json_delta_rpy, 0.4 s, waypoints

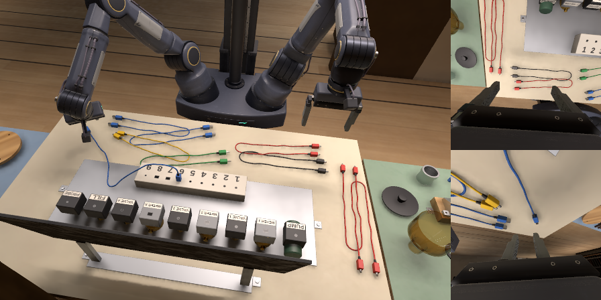R 361 -469 89, -54 -31 -78, 51 -86 -1, 31. L 411 300 233, 0 0 -100, -1 -100 0, 110. Base. Camera 1045 82 797, -65 -7 -75, -14 99 3

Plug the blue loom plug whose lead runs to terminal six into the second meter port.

{"right": {"position": {"x": -10.2, "y": -38.2, "z": -24.2}, "rotation": {"roll": -3.4, "pitch": 5.0, "yaw": 15.7}}, "left": {"position": {"x": 0.1, "y": -0.1, "z": 0.0}}, "base": {"forward": 0.0, "left": 0.1, "turn_left": 0.0}}
